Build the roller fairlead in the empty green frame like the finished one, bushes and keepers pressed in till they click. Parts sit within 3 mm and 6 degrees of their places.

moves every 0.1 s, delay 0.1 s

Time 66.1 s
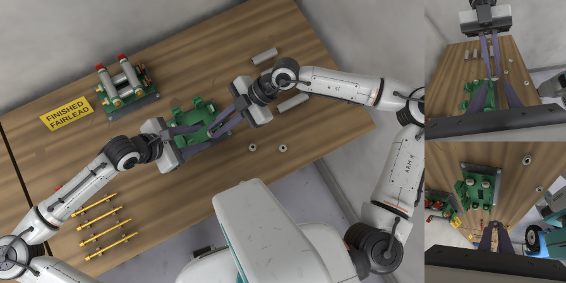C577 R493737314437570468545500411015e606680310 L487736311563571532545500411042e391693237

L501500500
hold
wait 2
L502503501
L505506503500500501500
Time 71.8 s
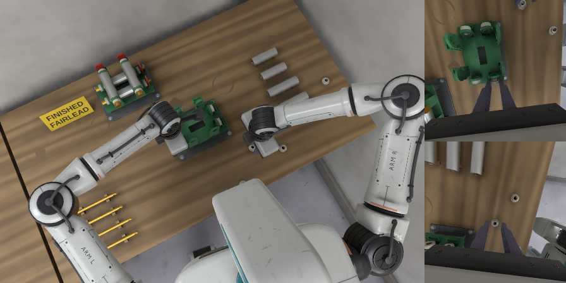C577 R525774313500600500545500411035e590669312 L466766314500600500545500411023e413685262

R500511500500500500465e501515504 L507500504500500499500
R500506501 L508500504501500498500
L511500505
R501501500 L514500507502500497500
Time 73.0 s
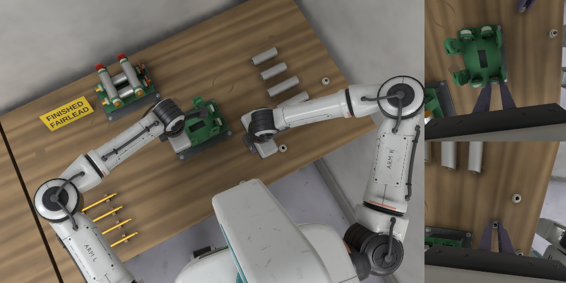C577 R526777313500600500545500411015e591673313 L467767314500600500545500411023e414686264

hold
hold
R499493500 L498499499500500500513
R498485500500500501500
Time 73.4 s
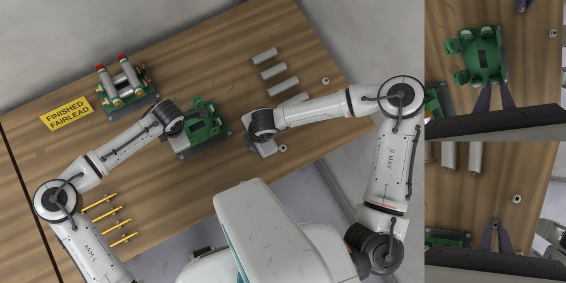C577 R526777313500600500545500411015e591673313 L467767314500600500545500411023e414686263

R493476502502500505500
R487472503503500509500
R482473505503500513500
R479476507504500516500 L500499500500500500506
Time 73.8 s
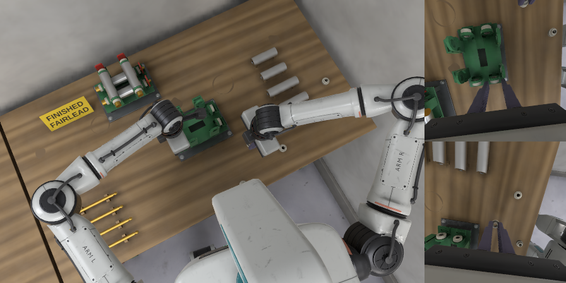C577 R520765314487599504545509411015e598669310 L467766314500600500545500411036e413686263

R477476508505500518500 L499493500e499492498
R476476507505500518500e522500491 L498485499500501500500
R476476506505500518500 L498476499500502498500
R477475507505500518500 L500471501500504496500
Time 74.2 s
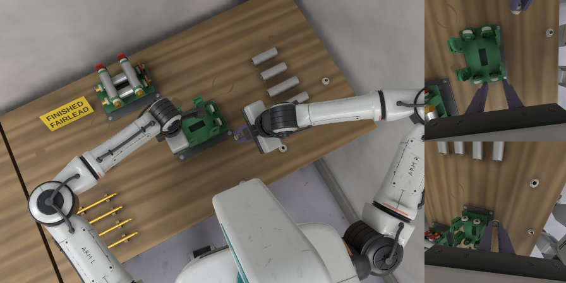C577 R512756317465593510541525412015e605669307 L466762314501600500544500410042e413683262

R477475507505500518500 L503473504501508493500
R477475507505500518500 L507478508501511490500
R477475507505500518500 L509482509501513488500
R478475506505500518500 L510485509501513487500
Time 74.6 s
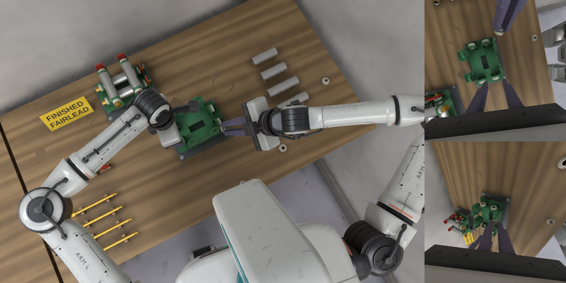C577 R500744320439577518530544415015e614673304 L469750316515599500529496405042e409681259

R480478506504500516500 L510487509501513487500
R482483506503500513500 L510489509501513487500
R484493505503500509500e498505503 L510490509502514488500
R487502504e492505506 L510489508502514488500
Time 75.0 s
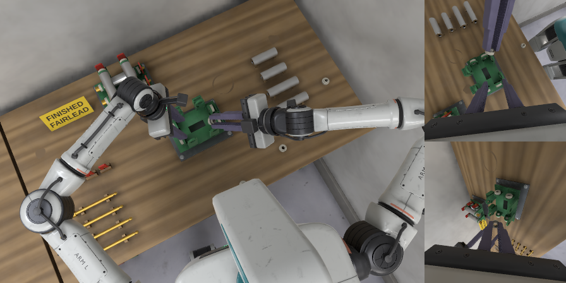C577 R492737323425563522520553418015e616677304 L473744320534594497508494401042e409685260

R492503502500500502500e495503504 L510488508501513487500
Re499502501 L510489508501513487500
L510489508502513488500
L510488507502513488500
